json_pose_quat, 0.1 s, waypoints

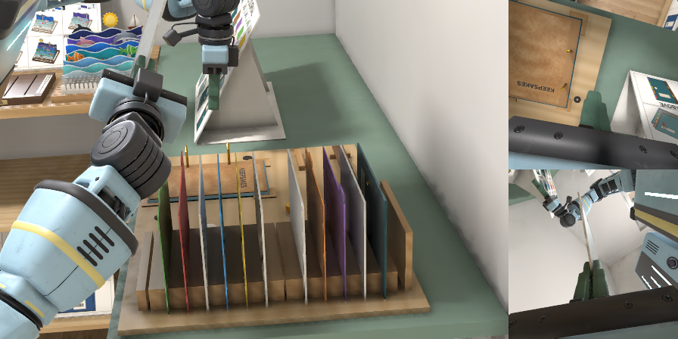R 350 -92 328, 4 96 26, -90 -8 43, 2. L 435 379 119, -9 0 -100, 0 100 0, 0. Base. Camera 446 -1199 628, 4 92 -38, 100 -6 -5
{"right": {"position": [0.350, -0.092, 0.328], "rotation": [0.431, -0.308, 0.524, 0.667], "gripper": 0.002}, "left": {"position": [0.435, 0.379, 0.119], "rotation": [0.046, 0.000, -0.999, 0.002], "gripper": 0.000}, "base": [0.000, 0.000, 0.000]}

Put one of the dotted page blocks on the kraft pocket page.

{"right": {"position": [0.353, -0.043, 0.311], "rotation": [0.411, -0.173, 0.524, 0.725], "gripper": 0.000}, "left": {"rotation": [0.042, 0.000, -0.999, 0.002]}}
